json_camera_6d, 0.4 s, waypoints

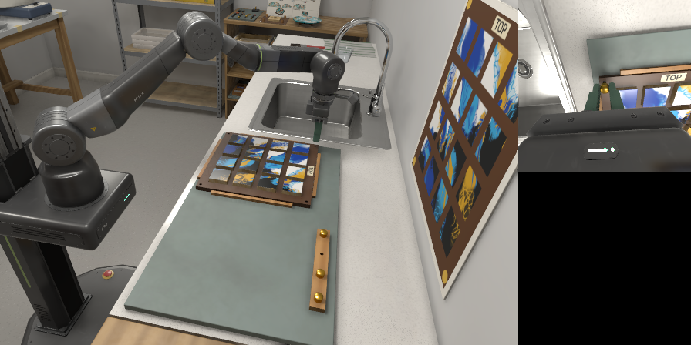R 184 -117 1173, -5 81 58, -20 56 -80, 16. Base. Camera 642, 5 -81 -58
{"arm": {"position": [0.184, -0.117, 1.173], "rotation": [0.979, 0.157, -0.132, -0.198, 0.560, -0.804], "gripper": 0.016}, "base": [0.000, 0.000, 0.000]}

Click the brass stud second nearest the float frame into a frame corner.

{"arm": {"position": [0.183, -0.104, 1.181], "rotation": [0.979, 0.154, -0.136, -0.199, 0.560, -0.804], "gripper": 0.008}, "base": [0.000, 0.000, 0.000]}
